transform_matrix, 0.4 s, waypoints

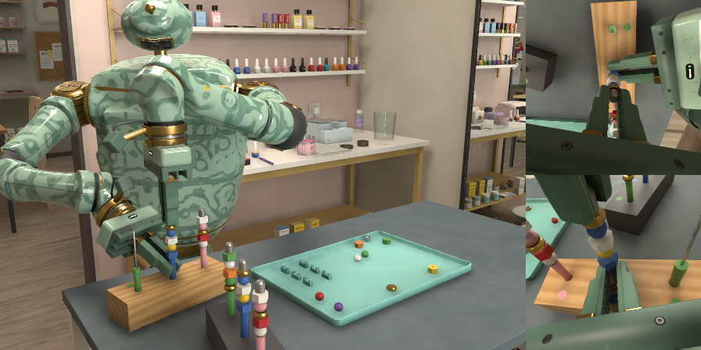R 611 142 69, 39 78 -50, 89 -45 1, 10. L 615 148 158, -1 0 -100, -84 -54 1, 11. Base. Camera 1378 374 410, -97 -9 -23, -9 100 -1
right matrix: 0.218 0.894 0.391 0.611 0.446 -0.448 0.775 0.142 0.868 0.006 -0.496 0.069; gripper: 0.010
left matrix: 0.535 -0.845 -0.011 0.615 -0.845 -0.535 0.001 0.148 -0.007 0.009 -1.000 0.158; gripper: 0.011
base: 0.000 0.000 0.000

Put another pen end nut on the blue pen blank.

right matrix: 0.221 0.893 0.393 0.610 0.447 -0.450 0.773 0.142 0.867 0.005 -0.498 0.069; gripper: 0.007
left matrix: -0.040 -0.999 -0.006 0.616 -0.999 0.040 0.001 0.148 -0.001 0.006 -1.000 0.157; gripper: 0.026
base: 0.000 0.000 -0.001
